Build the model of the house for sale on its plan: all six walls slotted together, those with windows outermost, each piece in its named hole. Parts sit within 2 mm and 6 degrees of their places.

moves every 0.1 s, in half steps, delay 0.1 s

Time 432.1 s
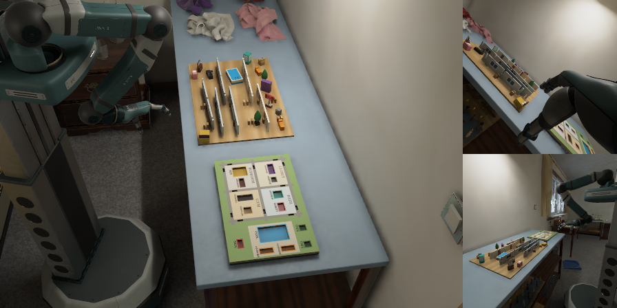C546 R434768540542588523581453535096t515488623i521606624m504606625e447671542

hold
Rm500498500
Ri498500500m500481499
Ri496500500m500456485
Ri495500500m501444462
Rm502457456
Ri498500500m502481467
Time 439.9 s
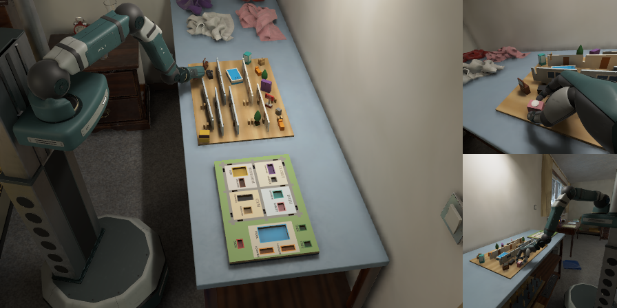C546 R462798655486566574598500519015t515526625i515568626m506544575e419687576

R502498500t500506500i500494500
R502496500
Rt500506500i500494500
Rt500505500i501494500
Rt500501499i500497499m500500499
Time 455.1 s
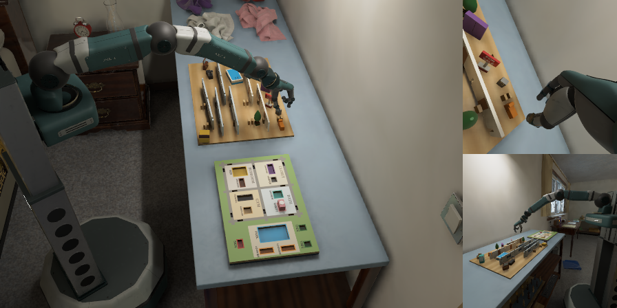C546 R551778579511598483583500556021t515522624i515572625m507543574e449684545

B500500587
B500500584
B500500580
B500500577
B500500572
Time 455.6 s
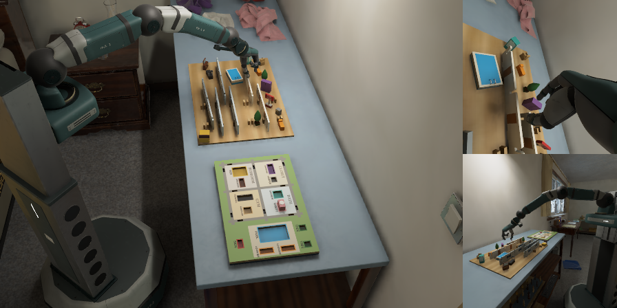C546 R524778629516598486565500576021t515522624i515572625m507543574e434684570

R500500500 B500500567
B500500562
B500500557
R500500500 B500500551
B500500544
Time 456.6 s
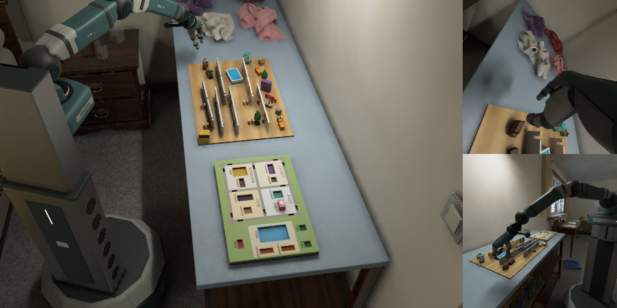C546 R466778684520598493531500595021t515522624i515572625m507543574e407684594

B504500502
B515500500
B530500500
R500504504500500500500 B545500500
B555500500
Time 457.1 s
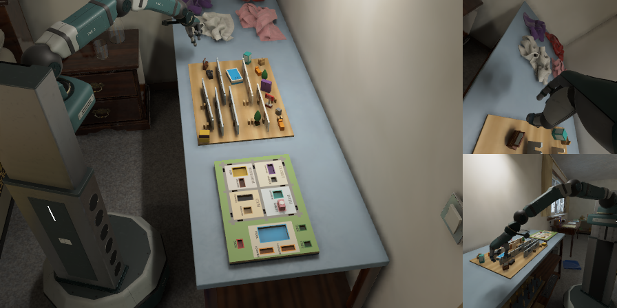C546 R464777690520598494529500596021t515522624i515572625m507543574e407684600

B561500500
B560500500
B553500500
B542500501
B527500501
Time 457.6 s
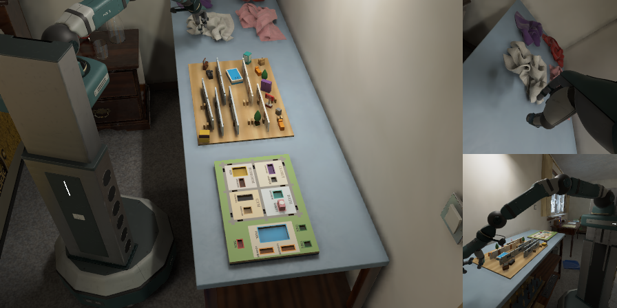C546 R471778720520598494529500596021t515522624i515572625m507543574e413684628

B512500499
B502500489
B499500472
R502500500 B499500453
R504502502 B500500440
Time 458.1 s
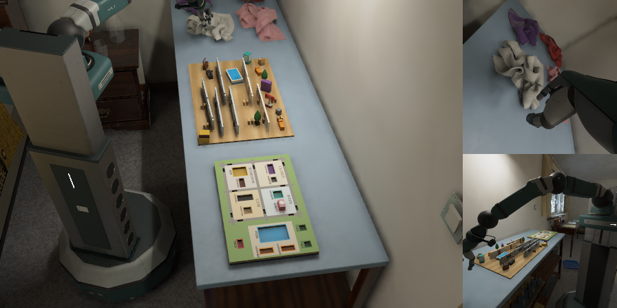C546 R475777724520598494531500595021t515522624i515572625m507543574e417684633

B500500433
R502498498 B500500433
R500500498 B500500440
B500500452
R498500502 B500500470
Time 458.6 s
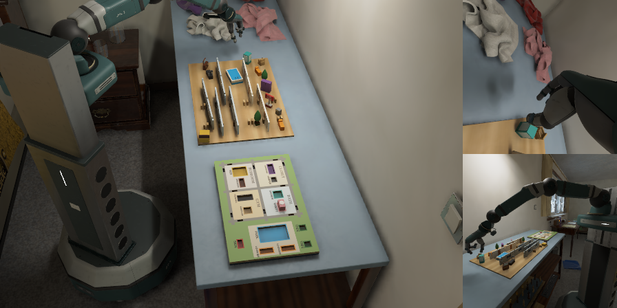C546 R513778694518598489552500585021t515522624i515572625m507543574e434684620

hold
R496498502
hold
R500500500
hold
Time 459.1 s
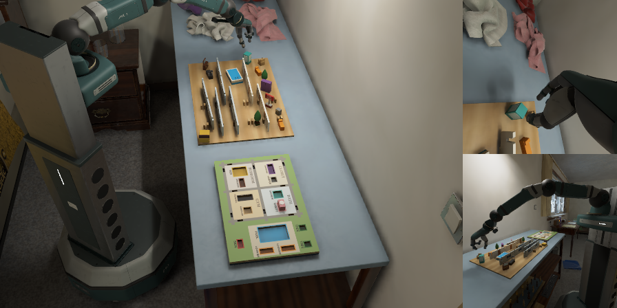C546 R520778686517598488557500582021t515522624i515572625m507543574e438684616

hold
hold
R506528497
R509554495
R508566495
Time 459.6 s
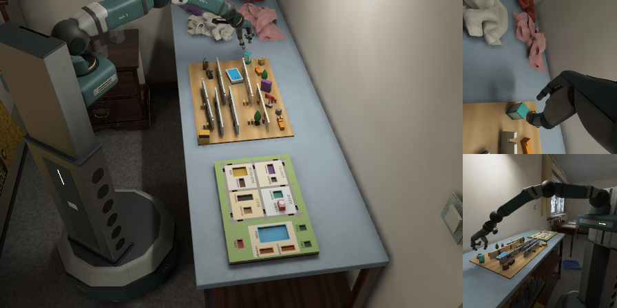C546 R521781686517598488557500582021t515522624i515572625m507543574e438686616

R504554498
R502542498
R502530500
R500516500502500500500
hold
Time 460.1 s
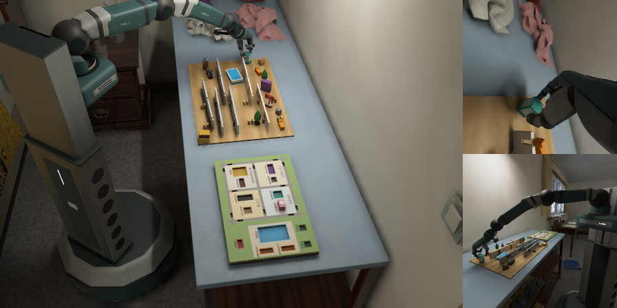C546 R522793685517598488557500582021t515522624i515572625m507543574e439698616

hold
R500500500500500500500
hold
Rt500505500i500496500
hold
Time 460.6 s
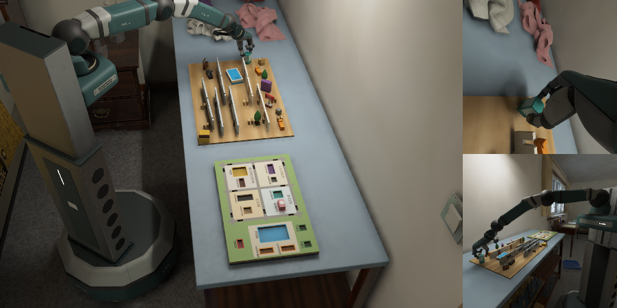C546 R522793685518598488557500582021t515522624i515572625m507543574e439699616

Rt500505500
Rt500504500i500496500
Rt500504500
Rt500501500i499500500
R500500500500498498500i500501500m500500499
R500500500495488492500
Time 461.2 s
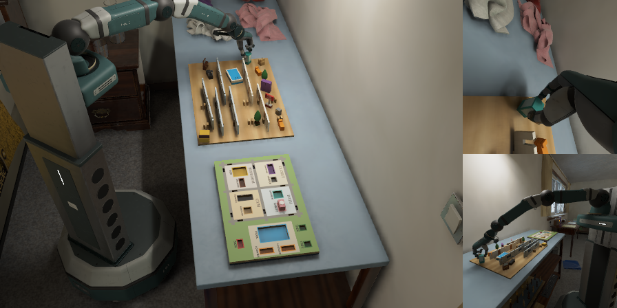C546 R521793685518598488557500582014t515527625i515568625m507543574e439699616

R498502500490478485500t500502500i500498500
R496502500488474481500m500500499
R494504501490474479500
R494504501489474477500
R494504501491474477500
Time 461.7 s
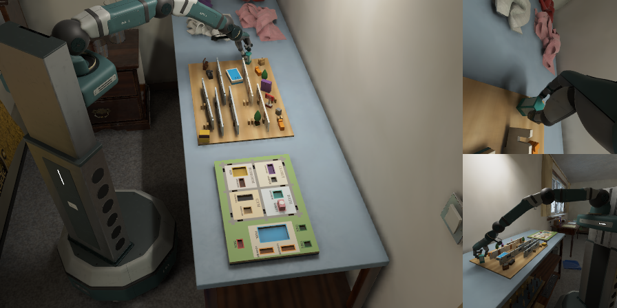C546 R521793685534593485540500592013t515527625i515568626m507543573e438696617

R494502501491476475500t500501499
R494504499493478477500
R496502498494486485500
hold
hold
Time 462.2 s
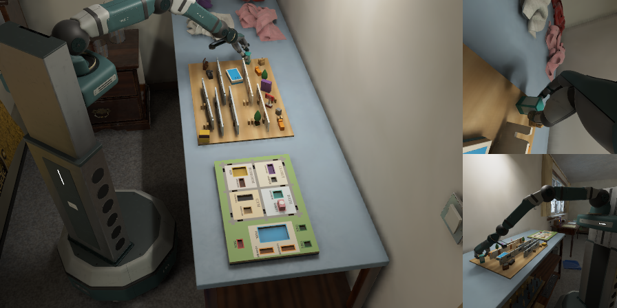C546 R521794685552584487524500597014t515527624i515568626m507543573e438692618

R502500500500500500500
hold
R500500500t500503500i501497499
Rt500507499i501493498m500500498
R500496500t501511497i502489497m500500497
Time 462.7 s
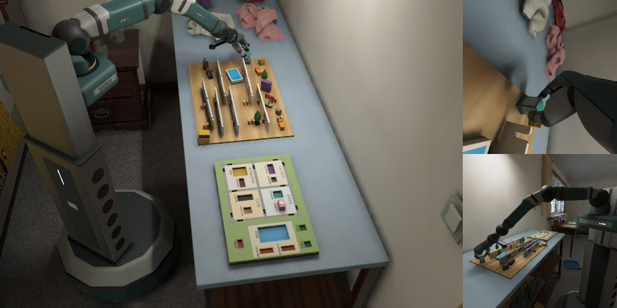C546 R521794685552584487523500597013t515527624i515567625m507543573e438693618

R500474500m500500497
R500446498m500500497
R502420482500502500500m500500497
R503412459500506500500m500500497
R510426428500510500500m500500497
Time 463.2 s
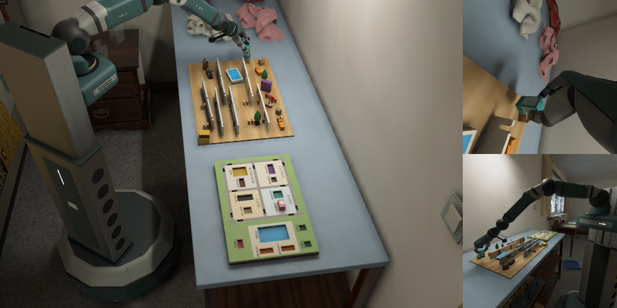C546 R521782683553584487524500597012t515529624i516567625m507544568e437684617

R511452404500514500500
R516474388500516502500t501510498m500500497
R515486382500516502500
R517496381498516500500
R517500381500518500500m500501499
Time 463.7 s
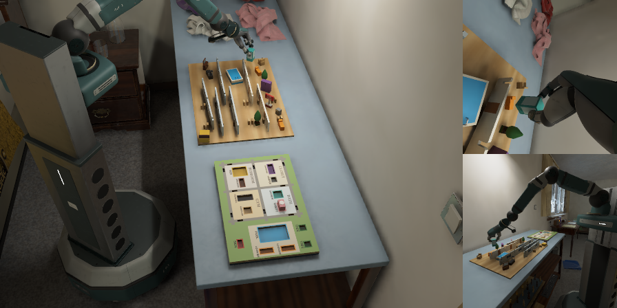C546 R524773658550584481536499593012t515529624i516567625m507544564e438664607

R517500381500518502500
R517500379500520502500
R517500379500520500500
R517500381500520500500
R517498381500520500500
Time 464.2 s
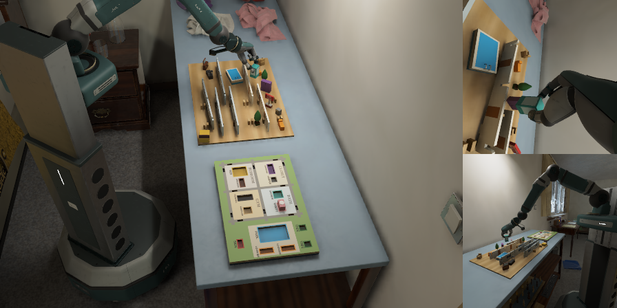C546 R527773628546585474551499586012t515529624i516567625m507544563e441657594

R517500379498520500500
R517500379500520500500
R517500379500522500500
R517498379500522500500
R515500380500522502500
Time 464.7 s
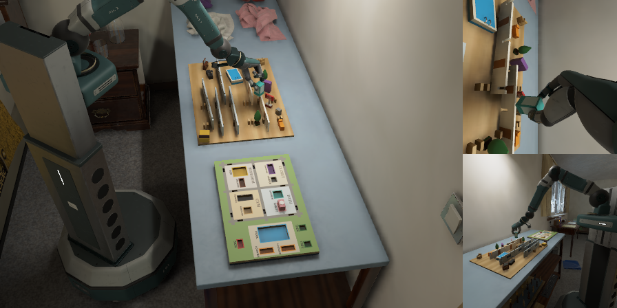C546 R531773598540585466566499575012t515529624i516567625m507544563e444654581

R515500380500522502500
R515500380500522500500
R517498379500522500500
R515500380500522500500
R515500380500520500500
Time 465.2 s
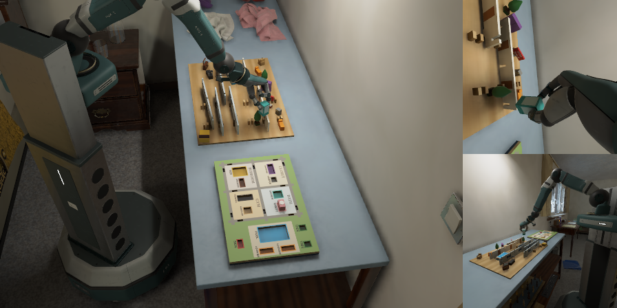C546 R534773568532585459579499561012t515529624i516567625m507544563e446653568

R515500380498520500500
R515498380500520500500
R515498380500520500500
R515498380500520500500
R515500380500520500500
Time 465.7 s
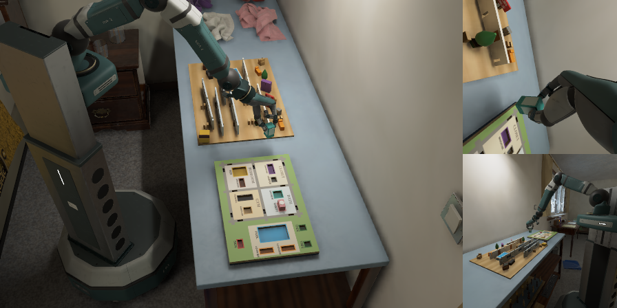C546 R537773538524585454589499545012t515529624i516567625m507544563e447655554

R515502380500520498500
R515504382500520498500
R513508382500518500500
R513514382500518500500
R513524384500516500500
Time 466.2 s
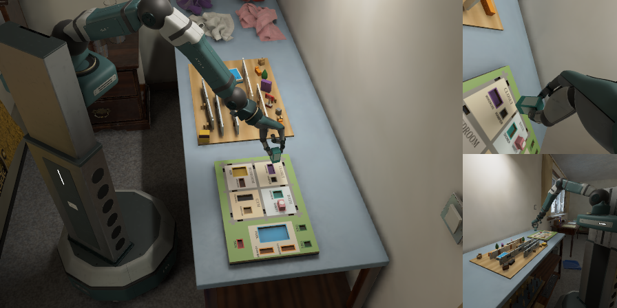C546 R541774508516586451596499529012t515529624i516567625m507544563e448662541

R512538394500516500500
R509558420500512498500
R504570449
R501552476498502498500
R501520492
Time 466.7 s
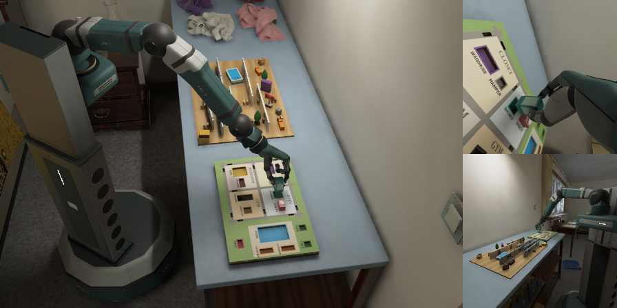C546 R543787487511586450598499519012t515529624i516567625m507544563e450678530

R500500500500500500500
R498498502500500500500
hold
R500500500
R500502500
